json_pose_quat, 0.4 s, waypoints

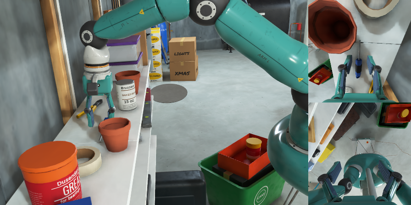R 364 73 1162, 0 0 -100, 0 -100 0, 96. L 487 540 948, 4 5 -100, 67 74 6, 42. Camera -175 921 1257, 71 -62 -34, -68 -73 -7
{"right": {"position": [0.364, 0.073, 1.162], "rotation": [0.000, -1.000, 0.000, 0.001], "gripper": 0.096}, "left": {"position": [0.487, 0.540, 0.948], "rotation": [0.011, 0.361, 0.932, 0.030], "gripper": 0.042}}

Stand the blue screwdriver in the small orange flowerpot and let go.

{"left": {"position": [0.486, 0.541, 0.918], "rotation": [0.014, 0.361, 0.932, 0.033]}}
